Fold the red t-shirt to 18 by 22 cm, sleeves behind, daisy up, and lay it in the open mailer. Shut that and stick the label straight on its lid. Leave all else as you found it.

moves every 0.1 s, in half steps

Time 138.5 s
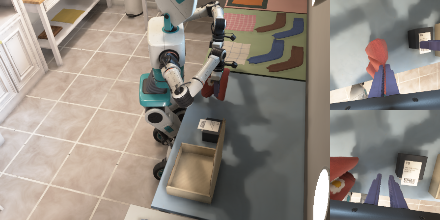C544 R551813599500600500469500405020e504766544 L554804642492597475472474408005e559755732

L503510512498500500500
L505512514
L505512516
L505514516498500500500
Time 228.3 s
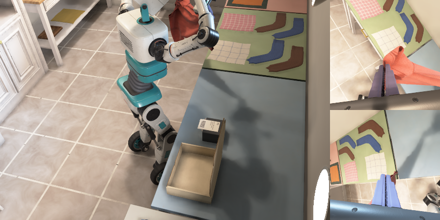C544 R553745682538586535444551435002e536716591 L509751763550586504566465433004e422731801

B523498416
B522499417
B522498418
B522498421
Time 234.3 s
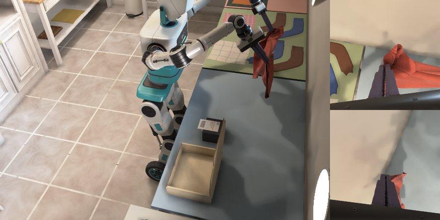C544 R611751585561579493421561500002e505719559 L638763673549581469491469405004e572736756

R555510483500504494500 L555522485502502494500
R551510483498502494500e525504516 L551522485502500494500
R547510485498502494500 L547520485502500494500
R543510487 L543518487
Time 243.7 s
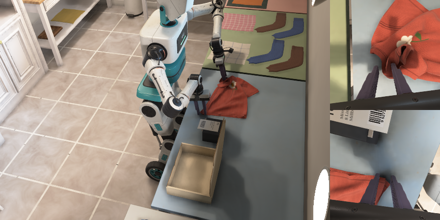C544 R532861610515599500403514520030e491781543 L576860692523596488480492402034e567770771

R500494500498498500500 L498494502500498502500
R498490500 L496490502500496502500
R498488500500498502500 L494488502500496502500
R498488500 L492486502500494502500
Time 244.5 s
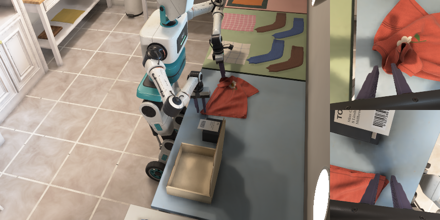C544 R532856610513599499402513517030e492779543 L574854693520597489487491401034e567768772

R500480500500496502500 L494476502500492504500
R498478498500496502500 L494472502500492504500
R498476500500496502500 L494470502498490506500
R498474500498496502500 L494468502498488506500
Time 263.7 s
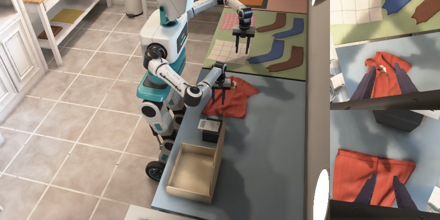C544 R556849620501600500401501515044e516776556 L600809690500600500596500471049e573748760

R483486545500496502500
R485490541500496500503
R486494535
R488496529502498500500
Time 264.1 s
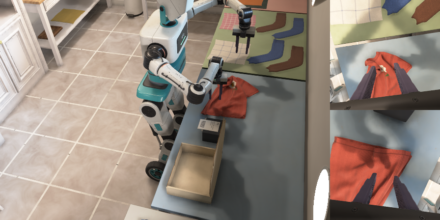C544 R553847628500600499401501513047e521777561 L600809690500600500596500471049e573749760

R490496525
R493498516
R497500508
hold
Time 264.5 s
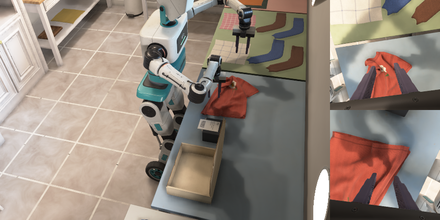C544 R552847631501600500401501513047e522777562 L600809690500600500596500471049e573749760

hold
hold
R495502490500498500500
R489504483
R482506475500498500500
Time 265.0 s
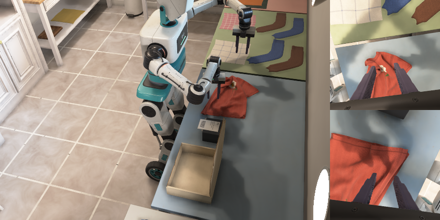C544 R550847629500600500401500512047e521777561 L600809690500600500596500471049e573749760

R478508469500498500503
R476512463500498500500
R471514460500496500500
R469516458500496502500
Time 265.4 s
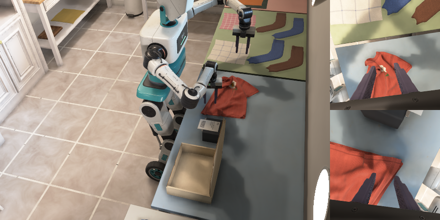C544 R544850621501600500400500509050e513778554 L600809690500600500596500471049e573749760

R469518458498496502500
R474522464498494500500
R480524471500494500500
R489524481e479500487
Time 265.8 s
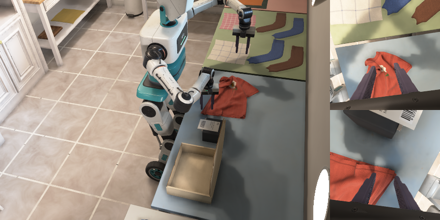C544 R539855613500600500400500506050e504778548 L600809690500600500596500471049e573749760

R491524489e490500495
R496522492
R496522494
R498518496
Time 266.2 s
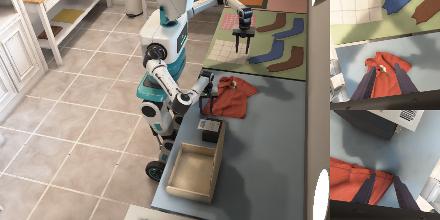C544 R538860612500600500400500506050e502779547 L600809690500600500596500471049e573748760

R500514498
R500512498
R500510500500500500492
hold
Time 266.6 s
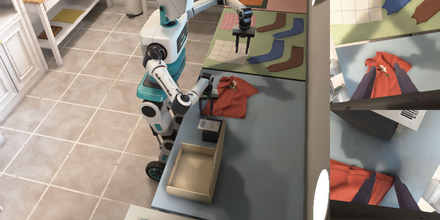C544 R538862612500600500400500506050e502780547 L600809690500600500596500471049e573748760

R498500500
R496500500
hold
hold
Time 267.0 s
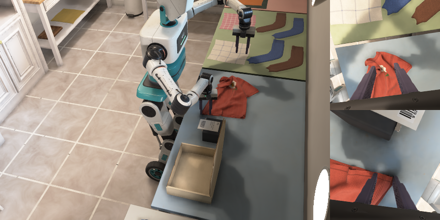C544 R538862612500600500400500506042e502781547 L600809690500600500596500471049e573748760

R500500500500500500490
R500500500500500500490
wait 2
R498500500
hold
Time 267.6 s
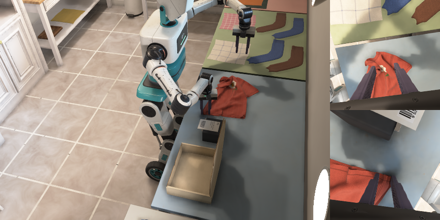C544 R538862612500600500400500506032e502781547 L600809690500600500596500471049e573748760

R498500502500500500503
R500500502500500500493
R500500500
R498500500
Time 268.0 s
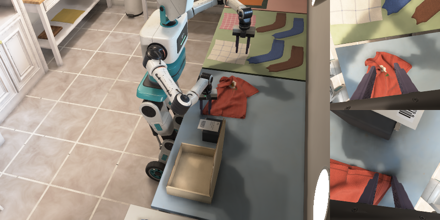C544 R537862612500600500400500506035e502781547 L600809690500600500596500471049e573748760

hold
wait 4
R500500500500500500491
R498500500
hold
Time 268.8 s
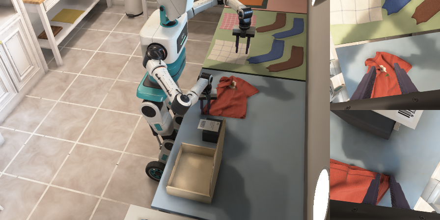C544 R537862612500600500400500506025e502781547 L600809690500600500596500471049e573748760

hold
hold
hold
R498500500500500500493
hold
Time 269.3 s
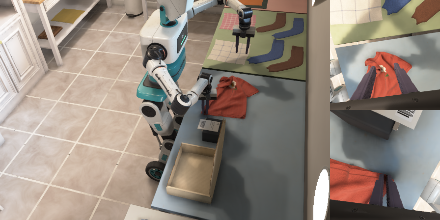C544 R537862612500600500400500506008e501781547 L600809690500600500596500471049e573748760

R498500500
hold
R498500502500500500495
hold
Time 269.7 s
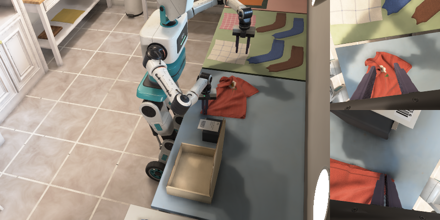C544 R537862612500600500400500506004e501781547 L600809690500600500596500471049e573748760

hold
R498500500
hold
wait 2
R498498500500498500500
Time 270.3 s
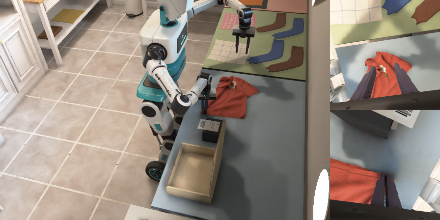C544 R536862612500600500400500505004e501781547 L600809690500600500596500471049e573748760

R496494500
R496490500500498500500
R496490500500498502500
R496488500500496502500
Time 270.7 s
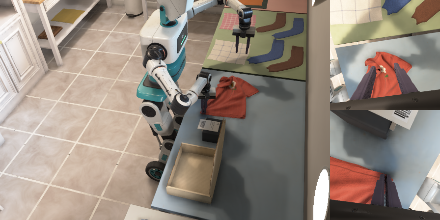C544 R535860612500600500400500504004e501780547 L600809690500600500596500471049e573748760

R496486502
R496486502500496502500
R494484500500496502500
R492480500500496502500
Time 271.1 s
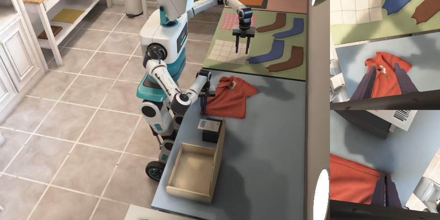C544 R534857613499600500400499501004e501779546 L600809690500600500596500471049e573748760

R490480503500494502500
R490478503502494502500
R488476503502494502500
R488476503500492504500
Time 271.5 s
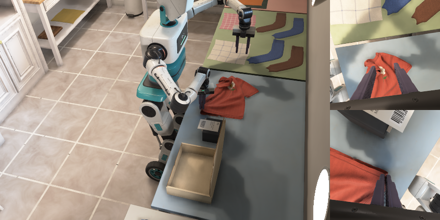C544 R532852613497600501400497496004e500777545 L600809690500600500596500471049e573748760

R488476503500492504500
R486474503502492504500
R484474503502494504500
R484474503502494504500
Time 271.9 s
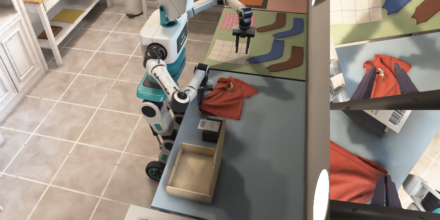C544 R529846614495600502401495491004e500774545 L600809690500600500596500471049e573748760

R486474505502492504500e502482498
R486476505500492504500
R484478505500492506500
R484480503502494506500
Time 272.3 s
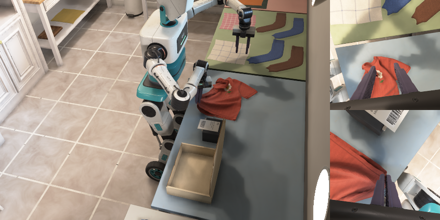C544 R526841615492600502401492486004e501771545 L600809690500600500596500471049e573748760

R486480503502494504500
R488482503502494502500
R488484503502494502500
R488486503500496504500
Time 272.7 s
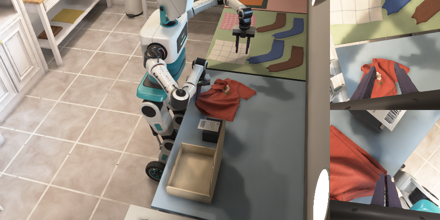C544 R523837615489599504402490481004e500769544 L600809690500600500596500471049e573748760

R490486503500496504500
R492488504
R492490502502496502500
R494492502
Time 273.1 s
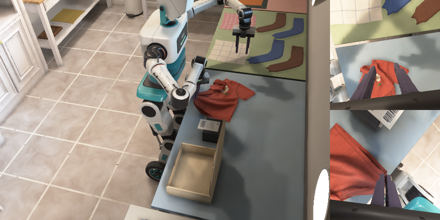C544 R521834616488599504403489479004e500768544 L600809690500600500596500471049e573748760

R496494500500498502500
R494494502500498502500
R494494502
R498496500500498500500
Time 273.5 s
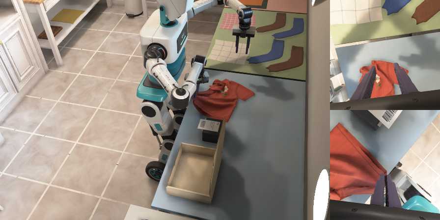C544 R520833616487599504403488478004e501768544 L600809690500600500596500471049e573748760

R500500500
hold
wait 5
R498504500
R498510498
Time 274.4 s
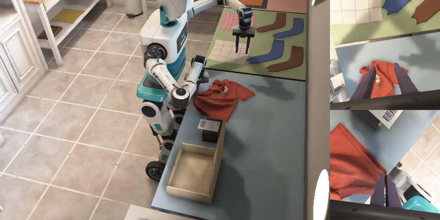C544 R520833616487599504403488477004e501768544 L600809690500600500596500471049e573748760

R498514498
R498516498
R498522498
R498528498
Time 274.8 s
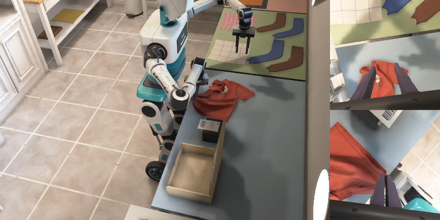C544 R519837616487599504403488477004e500770544 L600809690500600500596500471049e573748760

R498532498
R496534498
R496538496
R496540496
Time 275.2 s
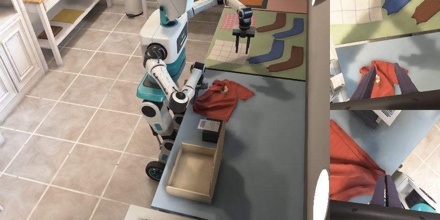C544 R519845615487599504403488477004e498774544 L600809690500600500596500471049e573748760

R496538496
R496536498e496510500
R496532498
R498528498
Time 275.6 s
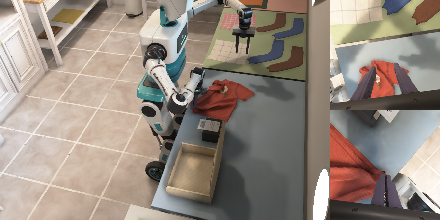C544 R518853615487599504403488477004e497777544 L600809690500600500596500471049e573748760

R498524498
R498520498
R498514500
R498510500500500500510
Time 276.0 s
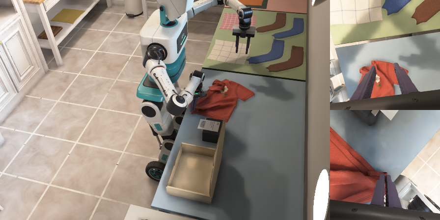C544 R517858614487599504403488477004e496779544 L600809690500600500596500471049e573748760

R500506500500500500503
R500502500500500500514
R498498500
R498498500500500500521
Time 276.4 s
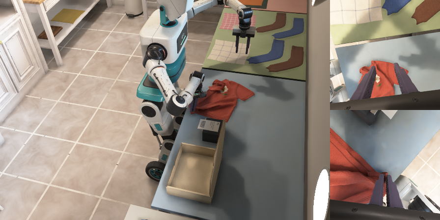C544 R517858614487599504403488477006e496779544 L600809690500600500596500471049e573748760

R498498500
R498498500500500500511
hold
R498498500
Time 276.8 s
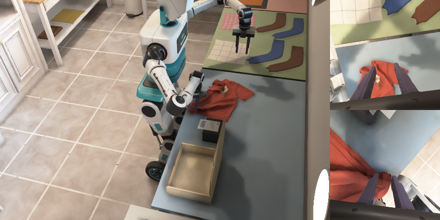C544 R517858614487599504403488478036e496779544 L600809690500600500596500471049e573748760

R498492500 L498504498
R500486500 L498508498
R502484500500500498500 L498510498
R502482500 L498510496
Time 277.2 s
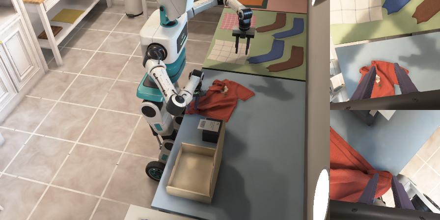C544 R516856614487599504403488478036e496778544 L599810690500600500596500471049e574749760

R500478498500502500500 L496512496500502500500
R500476498 L496514496
R502474498500502498500 L496514496
R502472498498502498500 L496516494
